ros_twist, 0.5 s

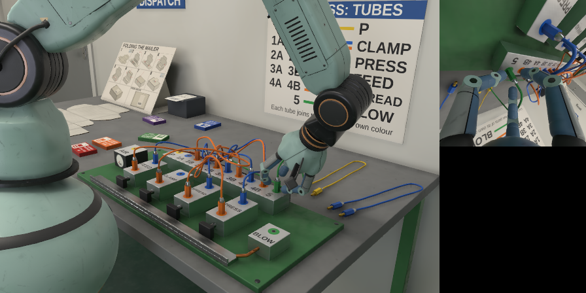R 341 -285 66, 30 53 -79, 21 78 59, 31, tips 0 -21 147, 23 11 148, -21 13 148. Base. Camera -350 -575 406, 79 51 -34, 54 -84 0

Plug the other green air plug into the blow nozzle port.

twist: {linear: {x: -0.021, y: -0.035, z: 0.074}, angular: {x: 0.00, y: 0.00, z: 0.01}}
gripper: {position: 0.027}
thumb: {thumb_x: 0.000, thumb_y: 0.000, thumb_z: 0.000}
index: {index_x: -0.005, index_y: -0.001, index_z: -0.001}
middle: {middle_x: 0.007, middle_y: -0.005, middle_z: -0.002}
cmd_vel: {linear: {x: 0.000, y: 0.000}, angular: {z: 0.000}}
